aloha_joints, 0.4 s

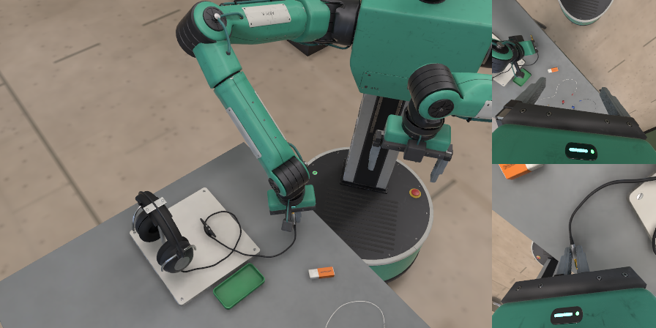R joints -64 143 41 107 -65 54 31, 533 -219 35, -13 10 -99, 30 -94 -14, 11. L joints 114 14 -88 84 -68 100 -108, 563 -15 343, 0 0 -100, 0 100 0, 110. Torso joints 582. Camera 1222 -159 1112, -60 -16 -78, -26 97 0
[1.986, 0.240, -1.529, 1.458, -1.183, 1.750, -1.878, 1.00, -1.109, 2.491, 0.718, 1.867, -1.132, 0.946, 0.548, 0.10, 0.582]

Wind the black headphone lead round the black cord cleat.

[1.986, 0.240, -1.529, 1.460, -1.184, 1.749, -1.877, 1.00, -1.035, 2.336, 0.625, 2.012, -1.303, 1.189, -0.142, 0.00, 0.582]
